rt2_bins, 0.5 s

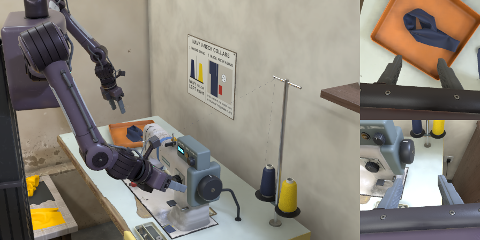R 393 -420 1040, 75 34 -57, 42 -91 0, 60. L 342 520 924, 27 15 -95, 50 -87 0, 59. Base. Camera 129 -1590 1724, 22 90 -38, 97 -24 -1

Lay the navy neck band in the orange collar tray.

1 128 128 128 128 128 128 116 128 128 128 128 128 128 117 128 128 128
